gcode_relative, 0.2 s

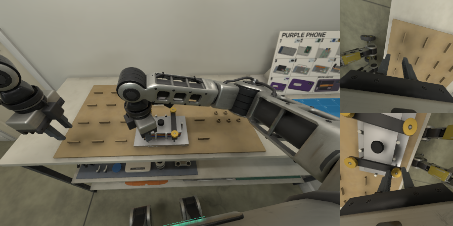R 358 29 88, 0 0 -100, -94 -34 0, 28. L 383 278 133, 1 0 -100, 99 -14 1, 33. Base. Head -10 50. Camera 116 -13 475, 63 -11 -77, -17 -99 0

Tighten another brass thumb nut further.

T1 G91 G1 X0.0 Y0.0 Z0.0 A0.0 B0.0 C-0.1 S33.4
